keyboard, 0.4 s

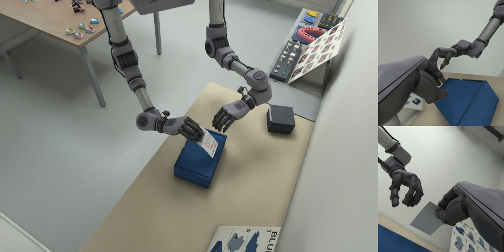R 63 753 545, 84 42 -34, 39 -91 -16, 0, tips 15 42 123, 21 52 125, 5 53 125, -11 48 121, -29 49 110. L 143 781 616, -48 82 -31, 69 57 45, 17, tips 15 -31 124, 22 -63 125, 5 -62 125, -12 -63 121, -32 -64 109. Base. Camera 944, 2 79 61, 100 -3 0

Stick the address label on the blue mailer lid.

R> d1 f27 w3 L> a14 f9 s29
